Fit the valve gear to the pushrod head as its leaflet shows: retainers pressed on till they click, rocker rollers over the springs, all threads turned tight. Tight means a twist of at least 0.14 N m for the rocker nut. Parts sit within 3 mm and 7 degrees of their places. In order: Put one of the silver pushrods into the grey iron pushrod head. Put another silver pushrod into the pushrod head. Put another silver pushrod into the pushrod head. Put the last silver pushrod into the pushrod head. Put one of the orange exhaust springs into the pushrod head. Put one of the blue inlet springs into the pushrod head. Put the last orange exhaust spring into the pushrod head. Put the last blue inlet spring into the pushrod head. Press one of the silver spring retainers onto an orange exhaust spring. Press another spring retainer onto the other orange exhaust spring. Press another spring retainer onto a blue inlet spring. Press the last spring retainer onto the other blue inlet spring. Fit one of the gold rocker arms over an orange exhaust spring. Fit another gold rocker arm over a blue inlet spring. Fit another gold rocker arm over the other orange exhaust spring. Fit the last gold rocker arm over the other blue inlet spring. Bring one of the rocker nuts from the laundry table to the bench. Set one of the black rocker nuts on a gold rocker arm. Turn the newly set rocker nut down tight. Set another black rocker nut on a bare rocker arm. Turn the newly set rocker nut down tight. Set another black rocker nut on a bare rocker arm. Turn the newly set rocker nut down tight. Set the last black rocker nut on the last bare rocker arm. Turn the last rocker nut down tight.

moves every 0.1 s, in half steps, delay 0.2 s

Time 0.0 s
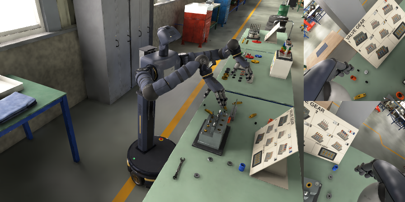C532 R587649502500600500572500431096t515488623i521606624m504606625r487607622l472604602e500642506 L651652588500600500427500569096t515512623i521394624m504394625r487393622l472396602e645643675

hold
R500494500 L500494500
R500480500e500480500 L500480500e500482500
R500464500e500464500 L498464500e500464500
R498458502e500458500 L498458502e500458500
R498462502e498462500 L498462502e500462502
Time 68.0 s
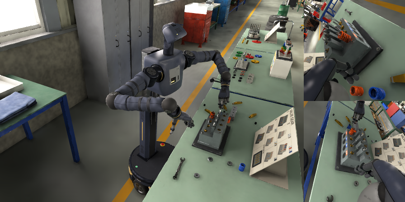C532 R540682480501600500579499561096t515488623i521606624m504606625r487607622l472604602e453649493 L636718594521597489545500589040t515481625i524426625m506425625r490460566l479461559e636655697

hold
hold
hold
hold
hold
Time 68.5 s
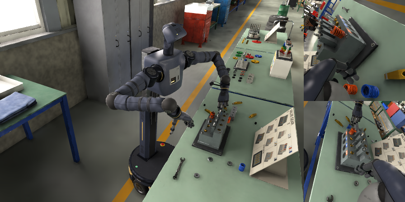C532 R540682480500600500579499561096t515488623i521606624m504606625r487607622l472604602e453649493 L636723594521597489545500589040t515481625i524426625m506425625r490460566l479461559e636657696

hold
L500498498
hold
L500500500
hold
L500502500
L500514500
L500528500e505500495
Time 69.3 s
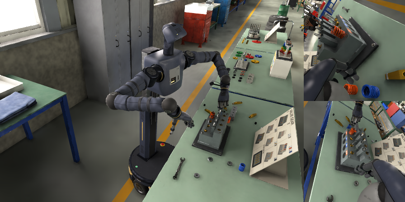C532 R540682480500600500579499561096t515488623i521606624m504606625r487607622l472604602e453649493 L636723593521597489545500589040t515481625i524426625m506425625r490460566l479461559e636657696

L500532500
L500528498
L500528500
L500524502
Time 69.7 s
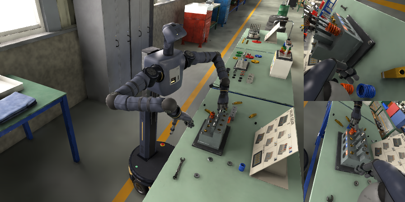C532 R540682480500600500579499561096t515488623i521606624m504606625r487607622l472604602e453649493 L636728593521597489545500589040t515481625i524426625m506425625r490460566l479461559e637657695

L500514502
L500504500
hold
hold
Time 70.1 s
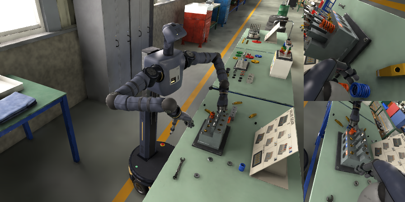C532 R540682480500600500579499561096t515488623i521606624m504606625r487607622l472604602e453649493 L636733593521597489545500589040t515481625i524426625m506425625r490460566l479461559e637659694

Lt500494500i500503501m500505500
Li500504501
Lt500493499i500505500m500505500
Lt500494500i500507500m500505500
Lt500495500i500507500m500505500
Lt499496500i500506500m500506500
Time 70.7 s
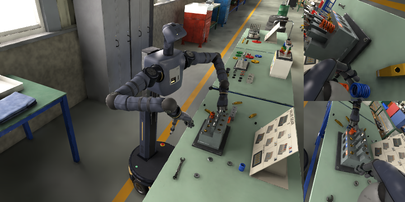C532 R540682480500600500579499561096t515488623i521606624m504606625r487607622l472604602e453649493 L636733593521597489545500589030t515475625i524429626m506430625r490460566l479461559e637659694

Lt500498499i499503499m500501499
Lt500493498i499504499m500502499r500500499
L500496500t501488497i499504498m500503498r500500497l500500497
L500478500
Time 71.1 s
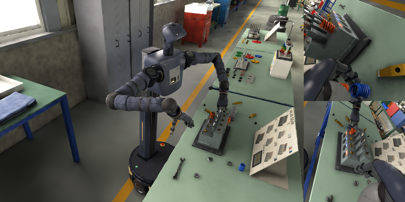C532 R540682480501600500579499561096t515488623i521606624m504606625r487607622l472604602e453649493 L636732593521597489545500589025t515474625i524434626m506434626r490460566l479461559e637659694

L498454498i499506499m500504499r500500497l501500497
L495430491t501491498i499506499r500500497l501499498
L490414485l501499498
L479406471r500500497l500500498
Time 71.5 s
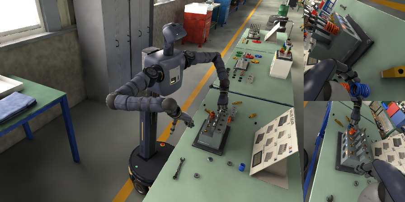C532 R540682480500600500579499561096t515488623i521606624m504606625r487607622l472604602e453649493 L636727593521597489545500589024t515472624i524433626m506433625r490460563l479461556e637657695

L469404458r500499497l500500498
L461412443
L452424432r500499497l500499498e540486420
L445436423
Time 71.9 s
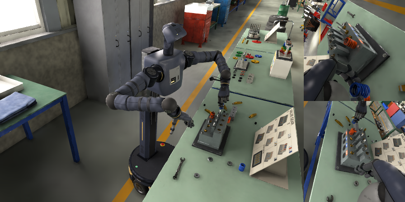C532 R540682480500600500579499561096t515488623i521606624m504606625r487607622l472604602e453649493 L632707587522597489545500589024t515472625i524433626m506434626r490460560l479460554e639654692

L441442418
L442446416r500499499l500499499
L440450414
L440458414
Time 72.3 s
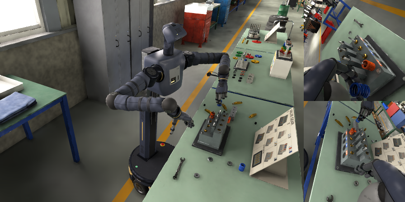C532 R540682480500600500579499561096t515488623i521606624m504606625r487607622l472604602e453649493 L620692571521597489545500589024t515472625i524433626m506434626r490459557l478459552e648652671

L440470416r500498499e502476383
L452506434
L467542456
L485554478
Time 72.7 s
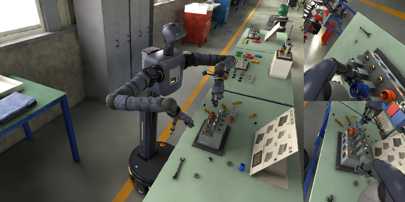C532 R540682480500600500579499561096t515488623i521606624m504606625r487607622l472604602e453649493 L605683549521597489545500589024t515472625i524433626m506434626r490457556l478458551e650647640

L497546494
L500526500
hold
hold
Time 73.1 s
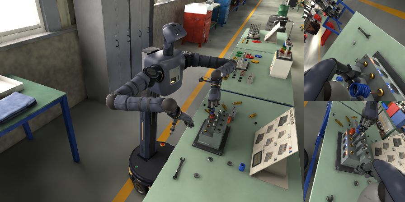C532 R540682480500600500579499562096t515488623i521606624m504606625r487607622l472604602e453649493 L602693545521597489545500589024t515472625i524433626m506434626r490457556l478458551e650652636

hold
L500516502
L498534504
L498544504
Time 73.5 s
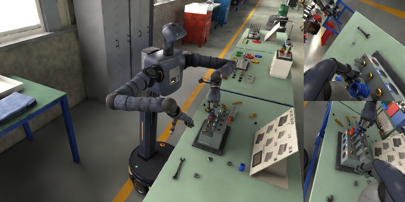C532 R540682480501600500579499561096t515488623i521606624m504606625r487607622l472604602e453649493 L602694545521597489545500589024t515472625i524433626m506434626r490457556l478458551e650653636

L500548502
L500542500
L500532500
L500526500
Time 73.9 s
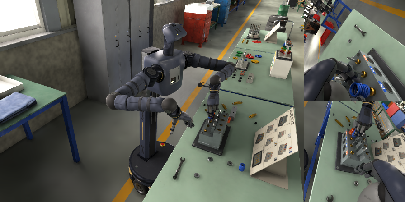C532 R540682480500600500579499561096t515488623i521606624m504606625r487607622l472604602e453649493 L601703545521597489545500589024t515472625i524433626m506434626r490457556l478458551e649658637

L500518500
L500510502
hold
hold
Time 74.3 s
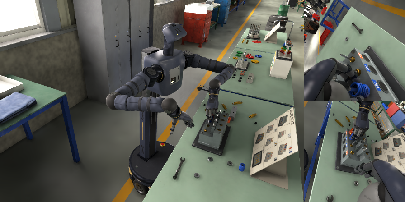C532 R540682480500600500579499561096t515488623i521606624m504606625r487607622l472604602e453649493 L601709545521597489545500589024t515472625i524433626m506434626r490457556l478458551e649662637

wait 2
Lt502491498
hold
L500500502
hold
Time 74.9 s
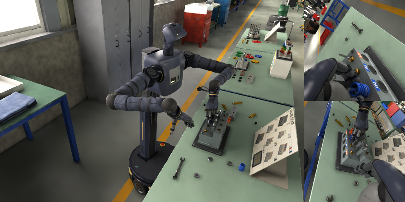C532 R540682480500600500579499561096t515488623i521606624m504606625r487607622l472604602e453649493 L602709545521597489545500589024t515472625i524433626m506434626r490457556l478458551e649662638

hold
Lt501495499i500503499m500502499
Lt501500500i500500501m500501500
Lt500502500i500498500m500498500
Lt500503500i500497500m500497500
Lt500504500i500496499m500496500
Lt500507500i500493500m500493500r500501502l500501501
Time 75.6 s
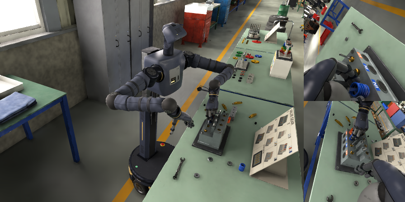C532 R540682480500600500579499561096t515488623i521606624m504606625r487607622l472604602e453649493 L602709545521597489545500589026t516473625i524432627m506433626r490457556l478458551e649662638

Li499495500r500504504l500500503
Lm500497500r500501505l500501504
Lr500501503
Lr499499505l501502505
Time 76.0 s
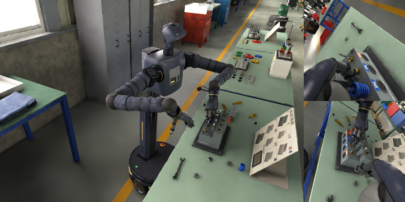C532 R540682480500600500579499561096t515488623i521606624m504606625r487607622l472604602e453649493 L601709546521597489545500589038t515479625i524426626m506426626r490458558l478459552e649662638

Lt499501500l501502503
Ll501501503
L500488500r500500502l500500502
L500468500i500501499
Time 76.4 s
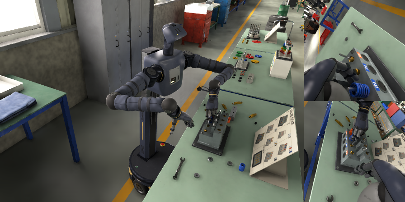C532 R540682480501600500579499561096t515488623i521606624m504606625r487607622l472604602e453649493 L601709545521597489545500589040t515480625i523425626m506425626r490459564l479461558e649662638

L500446502e506462499
L502426502500498500500r500501501
L515412510500490500500
L535410524500476500500
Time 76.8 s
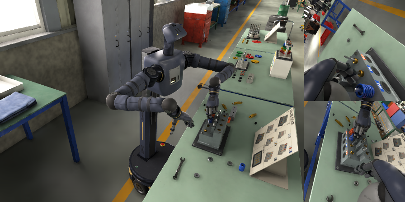C532 R540682480500600500579499561096t515488623i521606624m504606625r487607622l472604602e453649493 L601703546521597489545500589040t515481625i523426625m506425626r490459565l478461559e649658637

L557438541500460500500
L576486553502448500500
L586524559502442500500
L588544557500442500500e498516568
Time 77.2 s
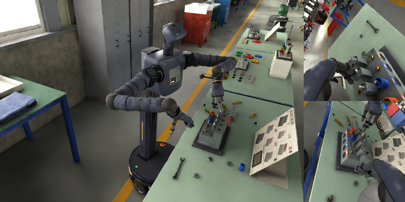C532 R540682480501600500579499561096t515488623i521606624m504606625r487607622l472604602e453649493 L609685551523597493528501596040t515481625i523426625m506425626r490460566l478461560e651648643

L586554555500444500500e495518562
L582558556500444500500e492522553
L576564553500446498500e491528543
L571574547500452498500e490530533
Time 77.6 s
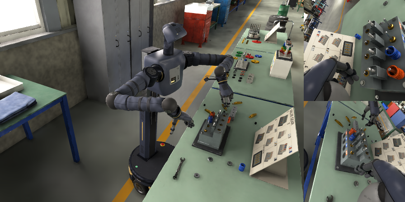C532 R540682480500600500579499561096t515488623i521606624m504606625r487607622l472604602e453649493 L628693564523597503485500599040t515481625i523426625m506425626r490460566l478461560e650651658

L556582537502464500500
L536584522502476500500
L517574512500486498500
L505558505
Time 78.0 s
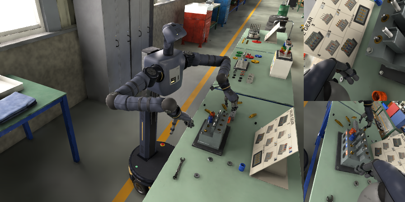C532 R540682480501600500579499561096t515488623i521606624m504606625r487607622l472604602e453649493 L643709574520597512451500587040t515481625i523426625m506425626r490460566l478461560e648658667

L502536502
L500514500
hold
hold
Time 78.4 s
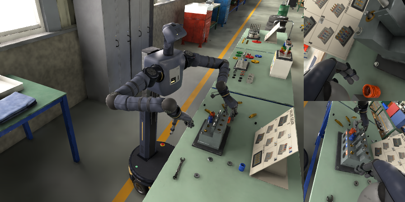C532 R540682480500600500579499561096t515488623i521606624m504606625r487607622l472604602e453649493 L646722576520597513445500584040t515481625i523426625m506425626r490460566l478461560e647664667

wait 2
L498514500
L498528500
L500532500
L500528498
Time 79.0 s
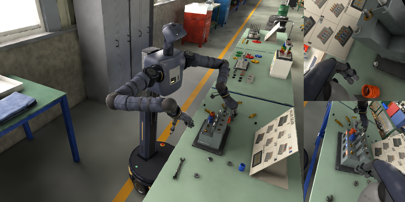C532 R540682480501600500579499561096t515488623i521606624m504606625r487607622l472604602e453649493 L646724576520597513445500584040t515481625i523426625m506425626r490460566l478461560e647665667

L500526500e499506494
L500524500
hold
L500504500
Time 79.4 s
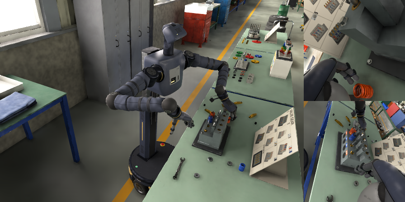C532 R540682480501600500579499561096t515488623i521606624m504606625r487607622l472604602e453649493 L646731576520597513445500584040t515481625i523426625m506425626r490460566l478461560e647668666

hold
hold
Lt500495500i500503501m500505500
Lt500494500i500504501m500506500
Li500505500m500506500
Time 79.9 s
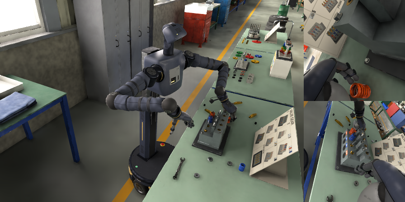C532 R540682480500600500579499561096t515488623i521606624m504606625r487607622l472604602e453649493 L646732576520597513445500584040t515481625i523426625m506425626r490460566l478461560e646668666

Lt500495500i500507500m500506500
Lt500495500i500507500m500506500
Lt500495500i500506500m500506500
Lt500498499i500502499m500502499
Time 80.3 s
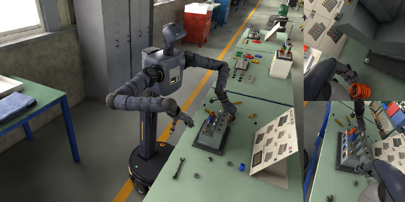C532 R540682480500600500579499561096t515488623i521606624m504606625r487607622l472604602e453649493 L646732576520597513445500584027t515475625i523433626m506433626r490460566l478461560e646668666

Lt501493498i500503498m500502498r500500499l501500499
L500496502t501489497i499505498m500503498r500500497l501500497
L500474500
L498448498m500504499r500500497
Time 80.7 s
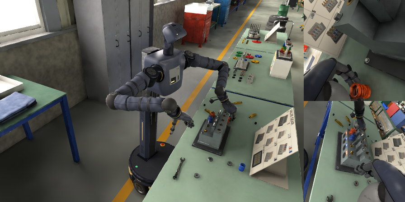C532 R540682480500600500579499561096t515488623i521606624m504606625r487607622l472604602e453649493 L646732576520597513445500584024t515474624i524434625m506435625r490460566l479461559e646668666

L495420495500502500500t501491498r500500497l501499498
L491398493500504500500l501499498e510452497
L482388484500508500500r500500497l500499498
L471386472502514500500
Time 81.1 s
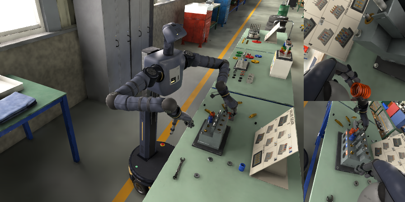C532 R540682480500600500579499561096t515488623i521606624m504606625r487607622l472604602e453649493 L645719575520597513446500584023t515473624i524434625m507436625r490460562l479460556e647664667

L457394459502522500500r500499497l500500498
L446404445500530500500
L433424434500536500500r500499497l500499498e508462431
Re500498498 L422446424500540500500e504468418
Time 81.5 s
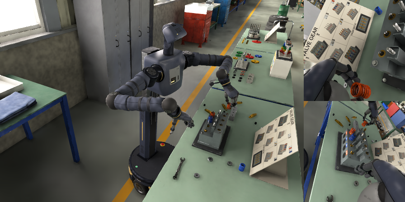C532 R540682480500600500579499561096t515488623i521606624m504606625r487607622l472604602e453649493 L637695568522597510458500591023t515473624i524434625m507436625r490459559l479460554e650654661

L415468419500544502500e500480413
L414484415500548502500r500499499l500499499
L414494415500548500500
L412500415498546500500
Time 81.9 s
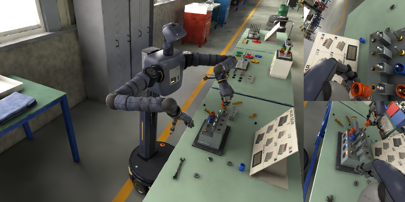C532 R540682480500600500579499562096t515488623i521606624m504606625r487607622l472604602e453649493 L620684551524597503489500599023t515473624i524434625m507436625r490459557l478459552e651647643

L412502415498546502500
L415504417500546502500
L426516427498542500500e467510424
Re500496500 L441532440498534500500e474518445
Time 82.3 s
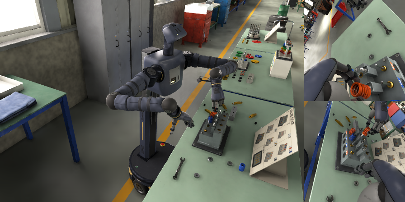C532 R540682480500600500579499561096t515488623i521606624m504606625r487607622l472604602e453649493 L600684531523597494525499597023t515473624i524434625m507436625r490458556l478458551e646648622

L466544466498520502500e482526468
Re500496500 L487544488
L500528500
L502508500
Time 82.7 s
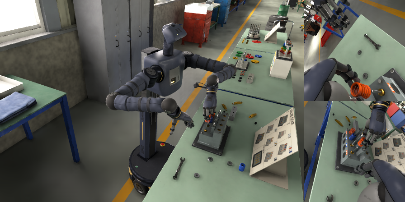C532 R540682479500600500579499561096t515488623i521606624m504606625r487607622l472604602e453649493 L589691520522597490545500589023t515473624i524434625m507436625r490458556l478458551e640651609

L502502502500500500500
L500500500
L500502500
L500516500
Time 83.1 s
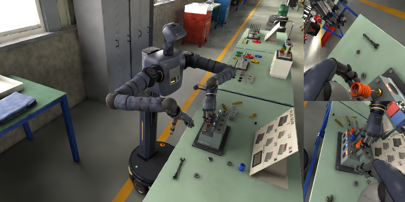C532 R540682480500600500579499562096t515488623i521606624m504606625r487607622l472604602e453649493 L589694520521597489545500589023t515473624i524434625m507436625r490458556l478458551e640653609

L500532498
L500544498
L500548500
L500544500
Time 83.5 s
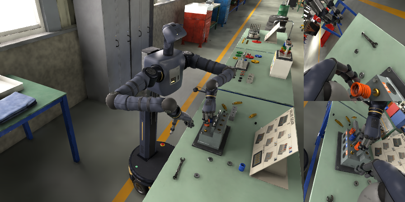C532 R540682480500600500579499561096t515488623i521606624m504606625r487607622l472604602e453649493 L589699520521597489545500589023t515473624i524434625m507436625r490458556l478458551e640655609

L500534500
L500526502
L500518502
L500510500
